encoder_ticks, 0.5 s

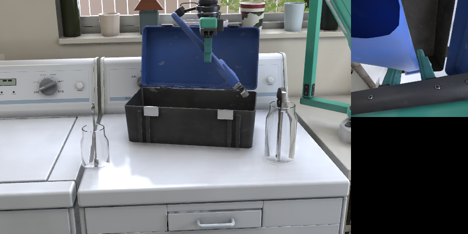R joints 46 27 70 84 3, 361 -375 263, 0 0 -100, -76 -65 0, 29. Camera 1419 468 551, -69 -64 -33, -67 74 -2
2572,2351,2839,2998,2085,29

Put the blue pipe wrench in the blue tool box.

2579,2384,2879,2931,2084,20
